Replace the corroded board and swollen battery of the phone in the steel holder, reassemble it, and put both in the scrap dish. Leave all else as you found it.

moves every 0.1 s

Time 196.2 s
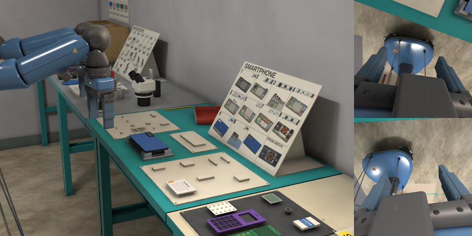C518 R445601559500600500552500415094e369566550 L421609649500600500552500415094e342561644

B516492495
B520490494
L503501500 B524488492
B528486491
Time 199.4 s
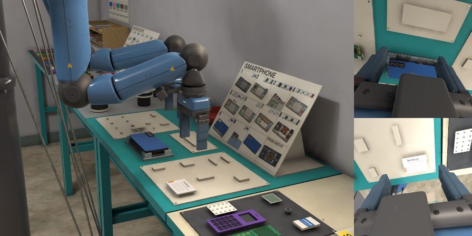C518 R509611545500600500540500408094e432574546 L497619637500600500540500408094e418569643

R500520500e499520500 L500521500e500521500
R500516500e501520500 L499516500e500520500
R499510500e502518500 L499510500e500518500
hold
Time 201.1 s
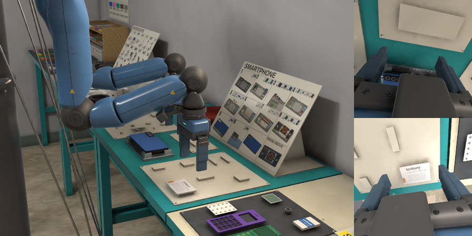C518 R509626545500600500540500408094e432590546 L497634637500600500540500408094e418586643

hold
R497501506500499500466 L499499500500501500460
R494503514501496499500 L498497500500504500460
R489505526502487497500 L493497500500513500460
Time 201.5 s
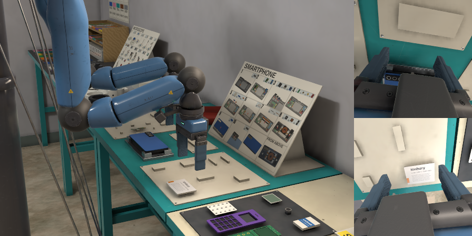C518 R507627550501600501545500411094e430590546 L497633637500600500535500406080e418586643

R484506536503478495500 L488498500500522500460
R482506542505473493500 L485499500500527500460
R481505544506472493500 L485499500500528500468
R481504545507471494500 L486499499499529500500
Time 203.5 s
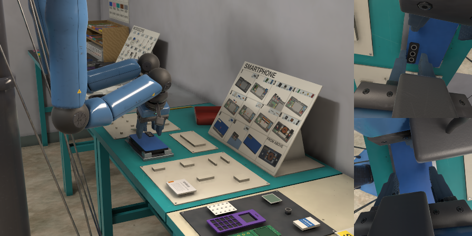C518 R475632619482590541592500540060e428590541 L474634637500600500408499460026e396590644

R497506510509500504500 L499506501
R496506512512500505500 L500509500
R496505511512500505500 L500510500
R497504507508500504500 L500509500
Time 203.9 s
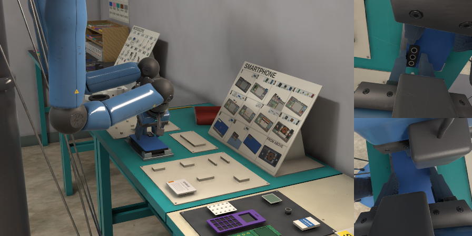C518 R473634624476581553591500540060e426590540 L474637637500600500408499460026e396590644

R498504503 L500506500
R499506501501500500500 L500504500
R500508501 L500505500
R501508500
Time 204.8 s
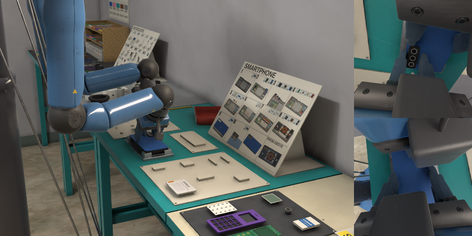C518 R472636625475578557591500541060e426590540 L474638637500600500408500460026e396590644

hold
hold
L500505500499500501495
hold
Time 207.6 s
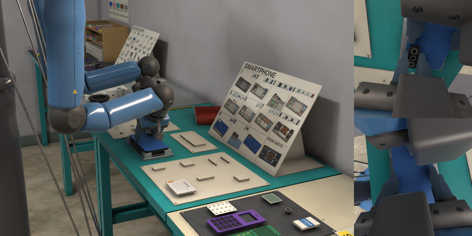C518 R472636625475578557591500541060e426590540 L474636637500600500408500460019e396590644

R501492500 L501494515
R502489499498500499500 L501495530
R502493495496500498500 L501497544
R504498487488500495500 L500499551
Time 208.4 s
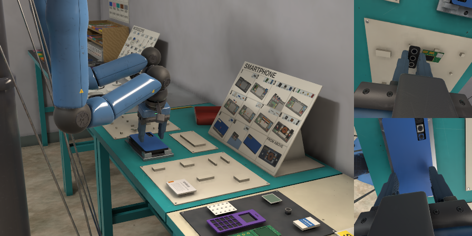C518 R477634614489597524592500540060e429590542 L474634674499600499408499460019e401590649

R510502476478500490500 L501500556501500499500
R506503484485500493500 L500501555
R503504492492500497500 L500503555
L501508552
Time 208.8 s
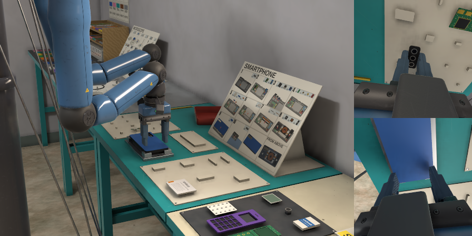C518 R480635606500600500592500540060e432590544 L474635698500600499408500460019e408588656

R501501499 L501514545
L500517529
L500517512
L500511503
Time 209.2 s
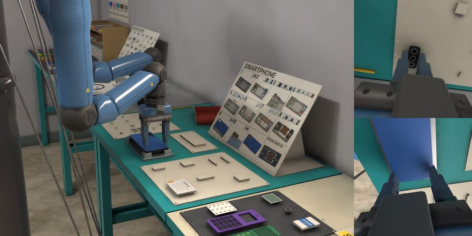C518 R481635606500600500592500540060e432590544 L474642712500600499408500460019e412586662

L500505500
hold
hold
hold
hold
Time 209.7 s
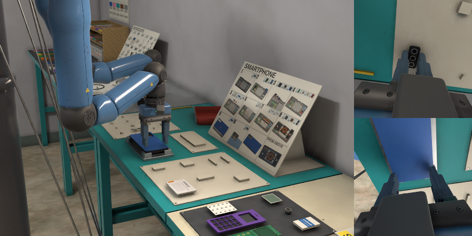C518 R481635606500600500592500540060e432590544 L474643712500600500408500460019e412586662

R500500500500500500524 L500501500499499500510
L500501500499499500508
L500501500500500500500
hold
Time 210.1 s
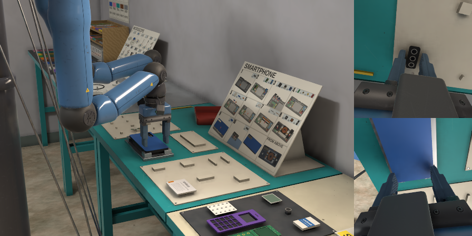C518 R481635606500600500592500540071e432590544 L474643712500600500409500459029e412586662

hold
hold
hold
hold
L500499500
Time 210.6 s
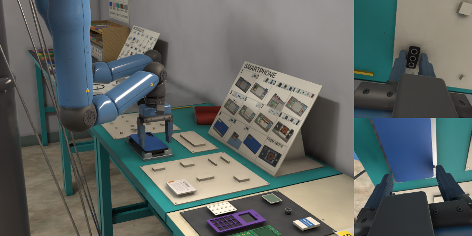C518 R481635606500600500592500540084e432590544 L474643712500600500409500459027e412586662

L500496500
L500493500
L500491500
L500492500
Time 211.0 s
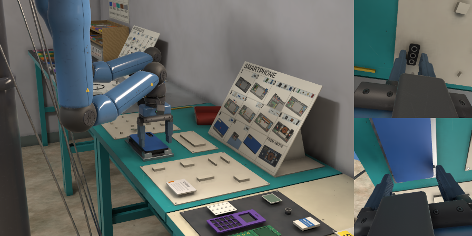C518 R481635606500600500592500540084e432590544 L474640712500600500409500459027e412586662

L500495500
hold
L500500500
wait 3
L499499499
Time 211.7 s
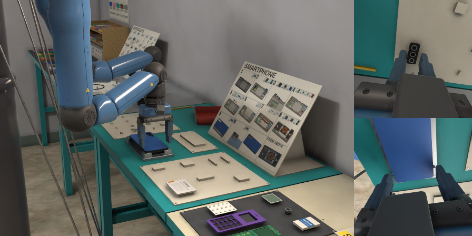C518 R481635606500600500592500540084e432590544 L474639712500600500409500459027e412586662

hold
hold
hold
L501496499500498500493
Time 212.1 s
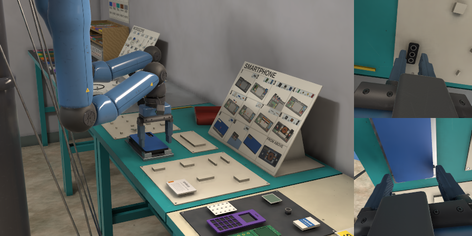C518 R481635606500600500592500540084e432590544 L474639711500600500409500459027e412586662

L503492499500495500500
L509489503500486500500
L516489508500476500500
L520493512500470500500
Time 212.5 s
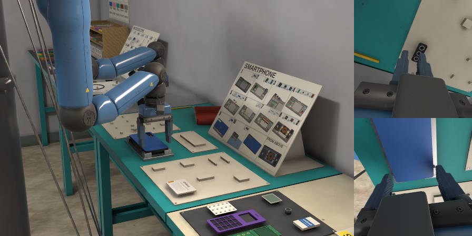C518 R481635606500600500592500540084e432590544 L478635713500600500419500441020e415585664

L522496515500467500500
L522498517500466500500
L520499519500466500500
L519500522500466500500
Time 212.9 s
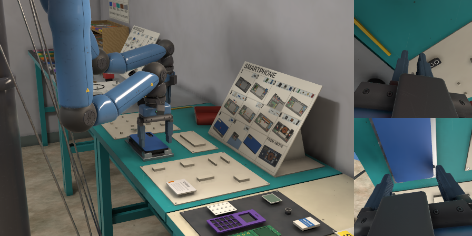C518 R481635606500600500592500540084e432590544 L489634722500600500465500406020e424579672

L518500525500466500500
L516502527500466500500
L515505529501467500500
L513509528501469500500
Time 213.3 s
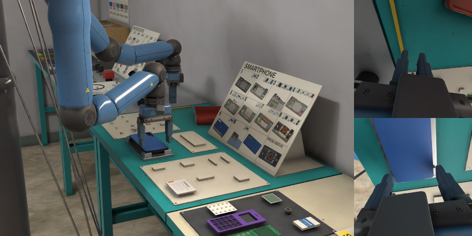C518 R481635606500600500592500540084e432590544 L495636732500600500509500400020e434570681

L510512524500472500500
L505512515500481500500
L501509507500491500500
L499505502
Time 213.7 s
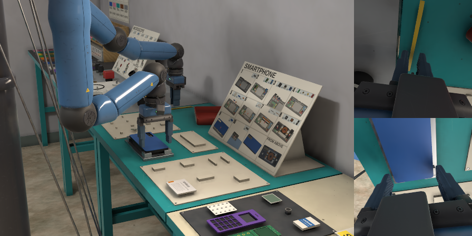C518 R481635606500600500592500540084e432590544 L498641740500600499538500408020e440561689

L499501500
hold
hold
L500503501
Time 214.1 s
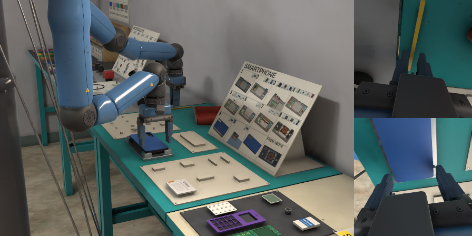C518 R481635606500600500592500540084e432590544 L497641740500600500538500408020e440561689

L500506501501500500500
L500508501
L500510500
L500507500
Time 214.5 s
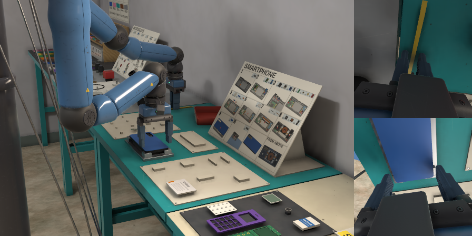C518 R481635606500600500592500540084e432590544 L498645740500600500538500408020e441560690

L500504500
L500502500
hold
hold
L500500500500500500480
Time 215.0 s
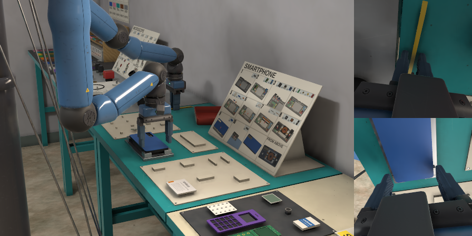C518 R481635606500600500592500540084e432590544 L498646740500600500538500408020e442559691

hold
hold
hold
hold
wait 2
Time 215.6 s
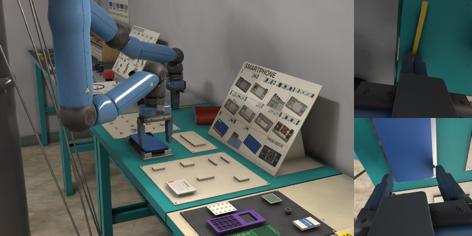C518 R481635606500600500592500540084e432590544 L498646740500600500538500408006e442559691

L500498500
L500494499500501500500
L500488496500502500500
L498483488500507500500
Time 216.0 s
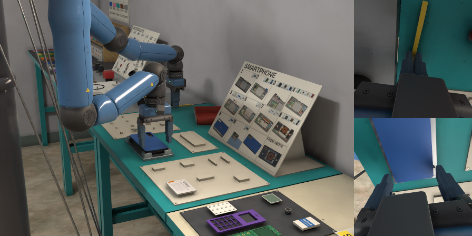C518 R481635606500600500592500540084e432590544 L498642739500600500536500407006e440561689

L494478476499513501500
L490476465499518502500
L487481453499523503500
L484489442500527504500
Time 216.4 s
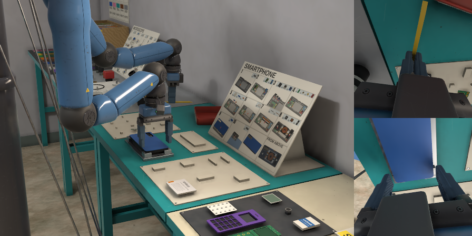C518 R481635606500600500592500540084e432590544 L493633722497600500506501400006e432574677

L482495438500529504500
L481498438500530504500
L480500441500530504500
L479500443500530504500
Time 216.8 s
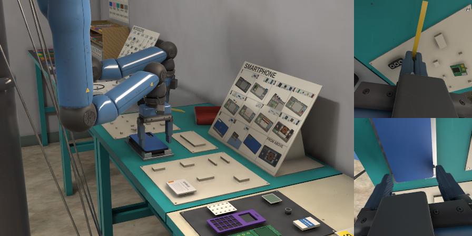C518 R481635606500600500592500540084e432590544 L485632695492600504462501407006e420584660

L478500446501530504500
L477500449502529503500
L476500451501529503500
L477500453501529503500
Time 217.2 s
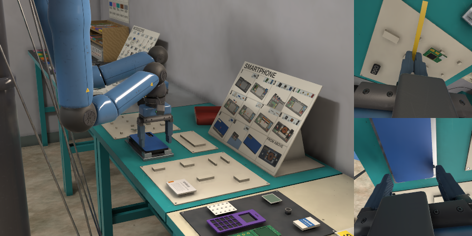C518 R481635606500600500592500540084e432590544 L475632673491599511426500433006e406589649

L478500454502528502500
L479499457502525501500
L484499467501517501500
L490500479500508501500
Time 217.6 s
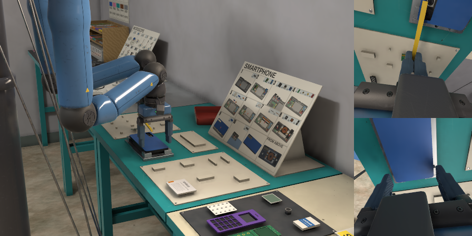C518 R481635606500600500592500540084e432590544 L468632658493598516409501458006e393590645

L495501490
hold
hold
hold
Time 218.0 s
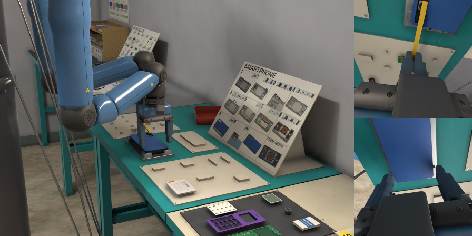C518 R481635606500600500592500540084e432590544 L466632655493599516408500460006e392590645

R499505499 L501504499
R499510499 L501508497
R500509499 L502508497
R500505500 L502505497
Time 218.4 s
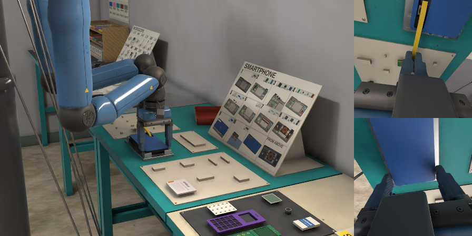C518 R481639606500600500592500540084e431590544 L467635654493598516408500460006e392590645

R500502500 L502502495
L503501493
R500500500 L503501493
L502500494501500499500
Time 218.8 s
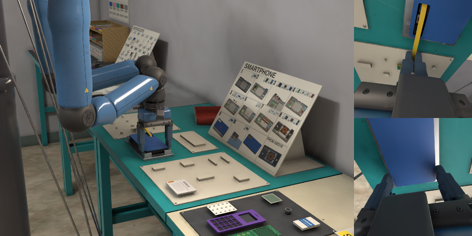C518 R481639606500600500592500540084e431590544 L468635652493599516408500460006e393590645

L501500497503501495500
L500500499504502490500
L500500500505503487500
L500500500505503487500
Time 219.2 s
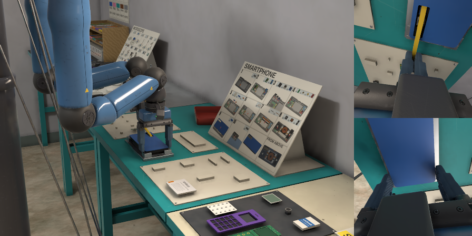C518 R481639606500600500592500540084e431590544 L468635651509597522408517463006e386590645

L500500500503502492500
hold
L500500500
hold
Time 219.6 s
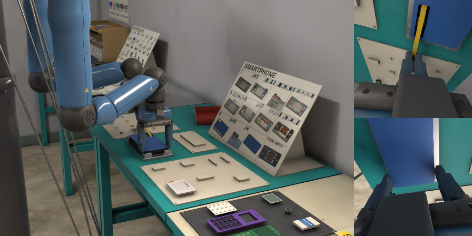C518 R481639606500600500592500540084e431590544 L468635651514596524409522465006e382590646

L500499500500499501500
L499498501498498506500
L499498500496498511500
L502498497495498513500
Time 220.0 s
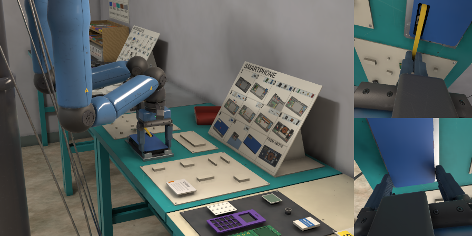C518 R481639606500600500592500540084e431590544 L468635651502598521408510462006e387590645

L503498494495498512500
L504498492496498507500
L505498490
L506499488
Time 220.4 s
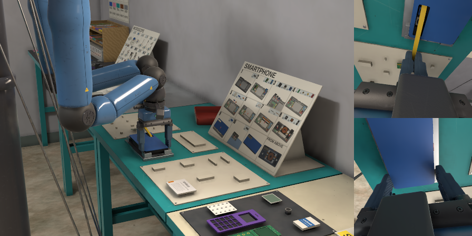C518 R480639607500600500591500540084e431590544 L468634650491598519409500459006e395590645

R501500497 L507499486
R504500491 L507499486
R507500484
R508500481
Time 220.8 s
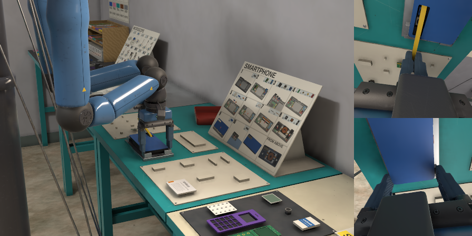C518 R482639603500600500592500540084e430590543 L468634650491598520409500459006e395590644

R508500482
R505500488
R503500494
hold
